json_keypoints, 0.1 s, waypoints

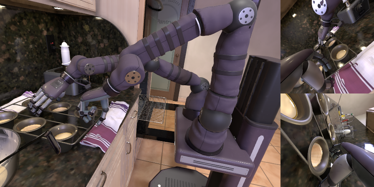R 780 246 401, 57 -2 -82, 3 100 0, 105, tips 15 -18 140, 21 103 141, 4 103 141, -12 103 136, -28 105 121. L 513 325 431, 14 7 -99, -99 4 -13, 28, tips 15 -20 139, 23 -63 140, 6 -64 140, -9 -32 70, -22 -32 63. Camera 261 774 748, 17 -91 -37, -98 -21 7
{"right": {"points": [711.9, 248.5, 499.2, 778.6, 183.6, 400.8, 782.1, 309.0, 400.5], "thumb": [15.3, -17.8, 139.6], "index": [21.0, 102.5, 140.9], "middle": [4.0, 102.7, 140.5], "ring": [-12.5, 103.0, 135.9], "little": [-27.9, 105.0, 121.1]}, "left": {"points": [496.3, 317.5, 550.0, 488.9, 326.2, 428.1, 536.5, 324.4, 434.6], "thumb": [15.3, -20.3, 139.3], "index": [23.4, -63.3, 140.4], "middle": [5.8, -63.6, 140.0], "ring": [-8.7, -32.3, 70.2], "little": [-22.1, -31.7, 63.1]}}

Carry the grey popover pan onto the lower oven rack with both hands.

{"right": {"points": [711.3, 248.1, 497.5, 778.8, 191.9, 399.0, 780.9, 301.3, 398.8], "thumb": [15.3, -8.8, 139.7], "index": [20.9, 95.1, 140.8], "middle": [4.0, 93.8, 140.5], "ring": [-12.5, 94.1, 135.9], "little": [-27.8, 96.6, 120.9]}, "left": {"points": [496.1, 316.6, 550.2, 488.7, 325.5, 428.4, 536.3, 324.1, 434.8], "thumb": [15.4, -19.4, 139.6], "index": [23.4, -63.5, 140.5], "middle": [5.8, -63.3, 140.2], "ring": [-8.5, -32.3, 69.3], "little": [-21.9, -31.2, 62.3]}}
